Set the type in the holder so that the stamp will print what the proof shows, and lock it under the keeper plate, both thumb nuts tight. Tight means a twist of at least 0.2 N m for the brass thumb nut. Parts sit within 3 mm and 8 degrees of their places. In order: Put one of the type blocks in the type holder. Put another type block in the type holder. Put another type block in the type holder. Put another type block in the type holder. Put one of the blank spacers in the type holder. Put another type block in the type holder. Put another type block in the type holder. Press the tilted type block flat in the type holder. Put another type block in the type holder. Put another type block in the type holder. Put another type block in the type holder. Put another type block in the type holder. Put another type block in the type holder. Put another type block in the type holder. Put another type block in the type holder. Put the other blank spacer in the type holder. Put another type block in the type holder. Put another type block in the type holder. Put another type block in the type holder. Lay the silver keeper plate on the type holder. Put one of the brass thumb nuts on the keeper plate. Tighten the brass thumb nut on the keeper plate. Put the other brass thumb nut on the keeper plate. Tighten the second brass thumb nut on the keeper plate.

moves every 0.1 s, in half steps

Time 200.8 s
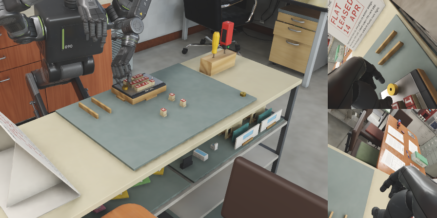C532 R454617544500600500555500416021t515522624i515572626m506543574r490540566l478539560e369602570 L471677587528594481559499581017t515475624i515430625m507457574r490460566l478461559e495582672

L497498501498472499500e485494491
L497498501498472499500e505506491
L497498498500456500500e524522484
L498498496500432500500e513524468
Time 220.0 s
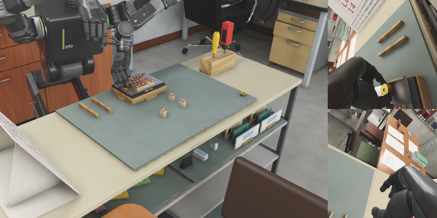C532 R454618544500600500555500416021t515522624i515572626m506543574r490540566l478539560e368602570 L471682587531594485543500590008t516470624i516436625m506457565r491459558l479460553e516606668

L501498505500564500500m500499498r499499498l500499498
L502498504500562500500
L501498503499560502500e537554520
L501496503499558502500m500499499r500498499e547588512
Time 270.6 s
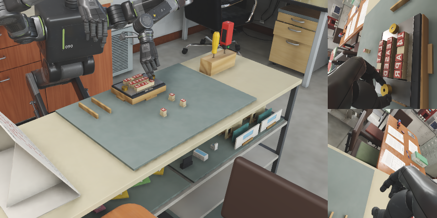C532 R454617544500600500555500416021t515522624i515572626m506543574r490540566l478539560e369602570 L498682613533594496515499599009t515471624i515437625m507456566r490459558l479460553e528619703

L500498504499580502500t501486496i502514496m500500497r500499498
L500498504500576500500m500499498l500499499e511550544
L501498503498572499500t501487496i502513496r499499499l500499499e510552525
L501498503498572499500t501488497i502512497r499498499e513556510
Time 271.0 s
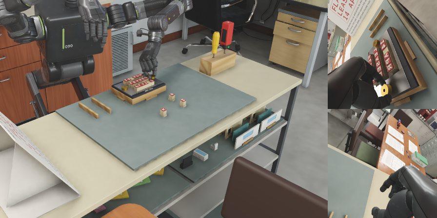C532 R454618544500600500555500416021t515522624i515572626m506543574r490540566l478539560e368602570 L498682614526594479563500578010t515471624i515437626m507455563r490458556l478459552e530628713

Re503502499 L502498504500576500500t501489497i502511497l500499499e511554493
L502498504500580500500e511556474
L503498502500590500500i501510497
L503498502500604500500t500490497
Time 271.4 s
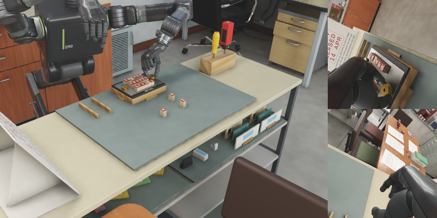C532 R454618544500600500555500416021t515522624i515572626m506543574r490540566l478539560e369602570 L498682614511594468594500533010t516471624i515437626m507455563r490457556l478458551e532639709

L504498500501614498500
L505498499501620498500
L504498498501622498500t499489497i502512496
L502498497501624498500t499488497i502514496e479490373
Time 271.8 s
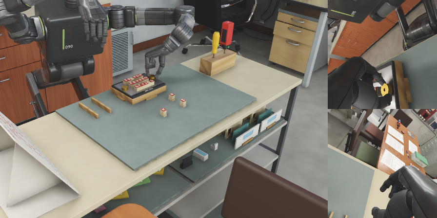C532 R454617544500600500555500416021t515522624i515572626m506543574r490540566l478539560e369602570 L498682614484594469589500455010t516470624i515436626m507455563r490457556l478458551e533641690

L500498496501614498500t499487496i502515495
L500498496502602497500t500484495i503517494e470486400
L500498496502590497500e468474415
L499496497502562497500t500482495i503518494e474466442
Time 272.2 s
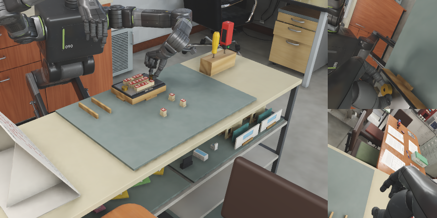C532 R454618544500600500555500416021t515522624i515572626m506543574r490540566l478539560e369602570 L499682614467593486537500407009t516470624i515437625m507455563r490457556l478458551e528638671

L498496499502528497500t500481494i503520493
hold
Li503519493
Lt499482495i503519494
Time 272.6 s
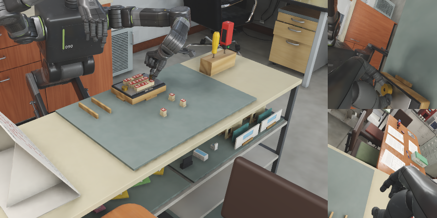C532 R454617544500600500555500416021t515522624i515572626m506543574r490540566l478539560e369602570 L499682614466594491526500403009t516470624i515437625m507455563r490457556l478458551e527635668

Lt499489497i502511497
Lt500498500i500502500
Lt500501500i500499500
L496496502501498498500t500502500i500499500
L496488502501496498500i500499499
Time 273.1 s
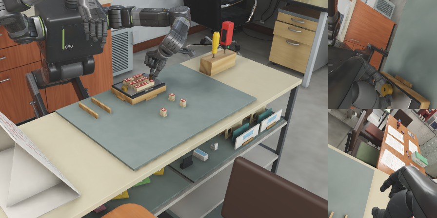C532 R454617544500600500555500416021t515522624i515572626m506543574r490540566l478539560e368602570 L498682614467594491526500403012t516472624i515435626m507455563r490457556l478458551e526635668

L497474501500490500500t500502500i500498500
L498468503498472499500t500504500i500496500
L499476506498432499500t500503500i500496500m500501503r500502502l501501502e519492554
L497488510500398500500t499502500m500501506r500501504l500501503e528496592
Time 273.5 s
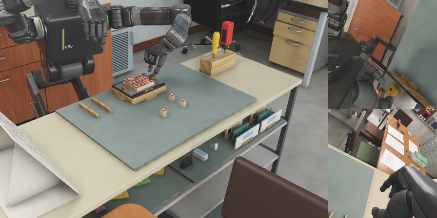C532 R454618544500600500555500416021t515522624i515572626m506543574r490540566l478539560e368602570 L498677613471594484547499412017t516476624i515431626m507455563r490457556l478458551e528633673

L495496509500382500500r500503504l500501505e528500611
L493498507499378502500m499500506r500501506l500501504e523504617
L493498503499378502500m499500506r500501503e514504619
L492496502499380502500m500500502r500500503l501502503
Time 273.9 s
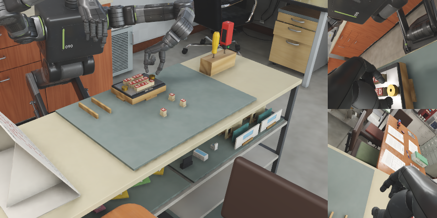C532 R454618544500600500555500416021t515522624i515572626m506543574r490540566l478539560e368602570 L498677614492594468597499475018t515476624i515430625m506456571r490460562l478460556e532633695

L490496501499386502500m500500502r500500502l501501503
L490496501497394501500m500500502e495494577
L492498498497404501500r500500502e489482557
L492496498497414501500r500500502
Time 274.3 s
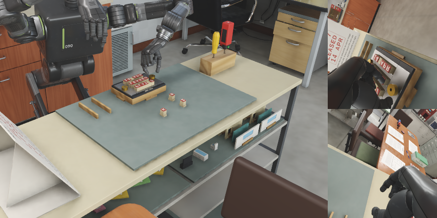C532 R454617545500600500555500416021t515522624i515572626m506543574r490540566l478539560e368602570 L498677614516594471588499547018t515476624i515430625m506457574r490460565l479461559e531632711

L492498498499420502500
L493496496498422499500
L493496496498424499500
L495496497500422500500
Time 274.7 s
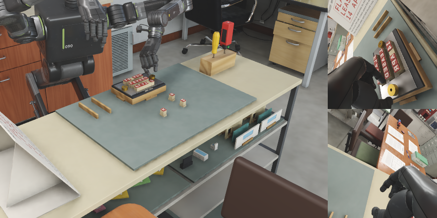C532 R454618544500600500555500416021t515522624i515572626m506543574r490540566l478539560e369602570 L498677614529594483551500586018t515476624i515430625m506456574r490460566l479461559e530628712

L496498495500416500500
L497498493498410499500
L497496493498400499500
L499496495500390500500
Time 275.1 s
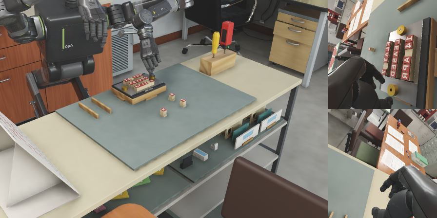C532 R454617544500600500555500416021t515522624i515572626m506543574r490540566l478539560e369602570 L498677613533594503492500600018t515476624i515430625m506456574r490460566l479461559e529620698

L500496493500382500500
L501498494501380498500e450456367
L502500497501378498500e444460381
L503502499503378499500e431454397
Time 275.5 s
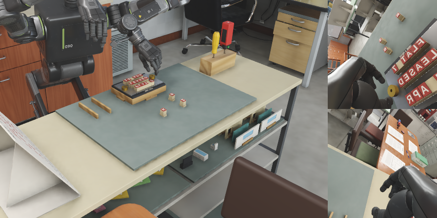C532 R454617544500600500555500416021t515522624i515572626m506543574r490540566l478539560e369602570 L498677613520595526422500562018t515476624i515430625m506456574r490460566l479461559e520611673

L504508500503388499500e431454418
L503514499503416499500e447468442
L502518501501446498500
L501516503500476500500
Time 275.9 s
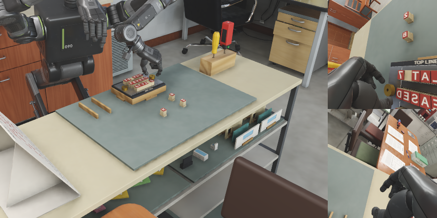C532 R454617544500600500555500416021t515522624i515572626m506543574r490540566l478539560e368602570 L498680613502594534400500506018t515476624i515430625m506456574r490460566l479461559e511604661

L501512503500492500500
hold
hold
hold
L496500502t500495500i500505500
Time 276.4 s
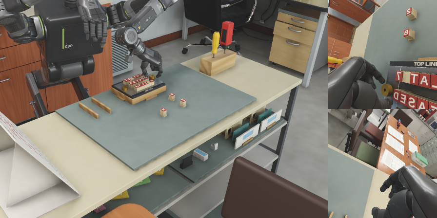C532 R454617544500600500555500416021t515522624i515572626m506543574r490540566l478539560e368602570 L498682613501594534400500503018t515476624i515430625m506456574r490460566l479461559e511606659

L498500503500502500500
Lt500495500i500505500
L499498502500504500500t499500500i500501500
L497498501500506500500t500493498i501508498m500500499r500500499
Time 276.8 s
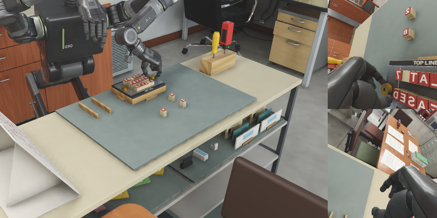C532 R454617544500600500555500416021t515522624i515572626m506543574r490540566l478539560e368602570 L498682613502594534400500504012t515472625i515433626m506456574r490460566l479461559e511606660

L497498501500516500500t501485495i502515495m500500497r500500497l500500497
L496498502500552500500t502481494i503520493l501500497
L493498503500590500500m500500497r500500497e525492551
L492496505499614502500t502482494m500500497r500500497l501499498
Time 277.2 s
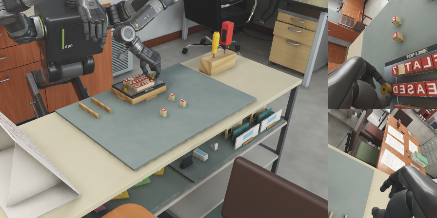C532 R454618544500600500555500416021t515522624i515572626m506543574r490540566l478539560e368602570 L498682613513594532407500537009t516470624i515436625m506456571r490460563l479461556e513605665

L494498506499618502500m500500497l501499498e548508597
L494498506500618500500m500500497r500500497l500500498e554526610
L493498507500618500500t500482494m500500497r500499497l500500498e554538627
L496498507500612500500e549554631
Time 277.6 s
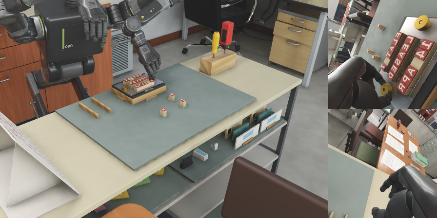C532 R454617544500600500555500416021t515522624i515572626m506543574r490540566l478539560e369602570 L498682613532594513464499593009t516470624i515436625m507456567r490460559l479460554e523609687

L496496507499606502500m500500497r500499497l500499498e538560626
L498498508499594502500e524556603
L499498506499584502500e513544578
L497498505500576500500m500499498r500499499l500499499e510542553
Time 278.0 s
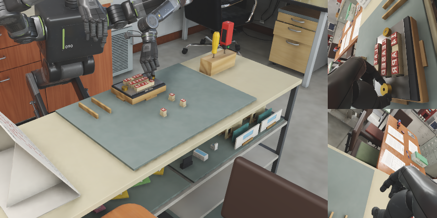C532 R454617544500600500555500416021t515522624i515572626m506543574r490540566l478539560e369602570 L498682614532594490531499595008t516470624i515436625m507456564r490459557l478459552e528619708

L498498503498572499500e511554535
L500498504500574500500e514564523
L501498503500574500500r499498499e514558508
Re503502499 L501498503500576500500e512552491
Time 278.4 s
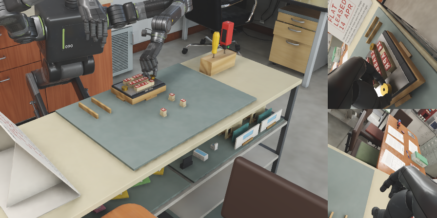C532 R454618544500600500555500416021t515522624i515572626m506543574r490540566l478539560e369602570 L498682614523594476572499569009t516470624i515436625m507455563r490458556l478458551e530630713

L501498503500584500500e511550474
L501498503500590500500
L501498503500600500500
L503498502500610500500
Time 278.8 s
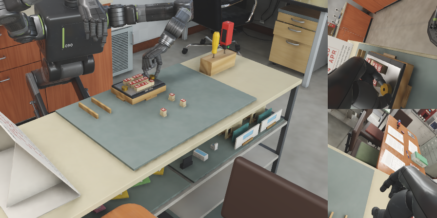C532 R454617544500600500555500416021t515522624i515572626m506543574r490540566l478539560e368602570 L498682614505594467599500515009t516470624i515436625m507455563r489457556l478458551e533638706

L503498499500618500500
L503498499500622500500
L501498498500622500500e482492376
L502498497501620498500
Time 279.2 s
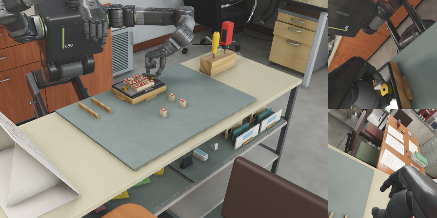C532 R454618544500600500555500416021t515522624i515572626m506543574r490540566l478539560e368602570 L498682614478594473578500437009t516470624i515436625m507455563r489457556l478458551e532639684

L500496496500614496500e466480390
L498498496500606496500e460456408
L498498496500590496500e456428426
L498496499502556497500
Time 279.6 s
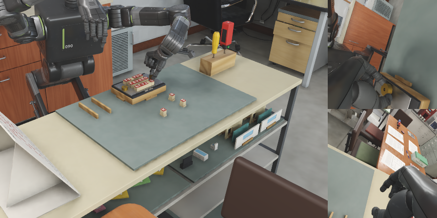C532 R454617544500600500555500416021t515522624i515572626m506543574r490540566l478539560e368602570 L498682614465594494516500401009t517470624i516437625m507455563r489457556l478458551e525631666

Le484472481
hold
Lt498482494
Lt498483495i503517495
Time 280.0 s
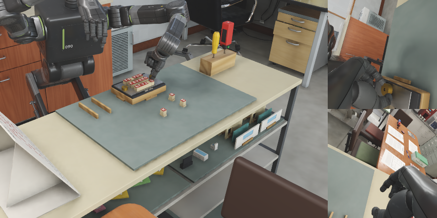C532 R454617544500600500555500416021t515522624i515572626m506543574r490540566l478539560e368602570 L498682614465594498506500400009t517470624i516437625m507455563r489457556l478458551e523628664

Lt499492498i501508498
Lt501500500i499500500
L499496502499498497500t500501500i499499500
L499494502t500501500i500498500
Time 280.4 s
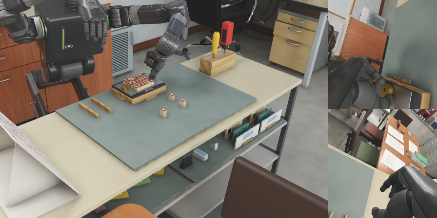C532 R454617544500600500555500416021t515522624i515572626m506543574r490540566l478539560e368602570 L498682614465594498507500400012t518472624i515435625m507455563r489457556l478458551e523628664

L501486503499494497500t500501500i501498500
L501472503499488497500t500502500
L500470504500460500500i500499500e508486529
L499480506500420500500t499502500i499499500m500501504r500501502l500501501e521488555
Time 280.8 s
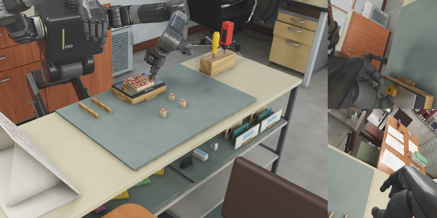C532 R454617544500600500555500416021t515522624i515572626m506543574r490540566l478539560e368602570 L498678614467594494518500402015t517474624i516433625m507455563r489457556l478458551e524626666

L498490508500390500500t498502500i499498500m500502507r500502506l501502505e533500588
L496496507500380500500m500502507r500501504l500501504e534506605
L494496506500376500500i500498500m500502504r501503504l501502504e530504616
L491496506500378500500m500500502r501502504l501502503e517502618
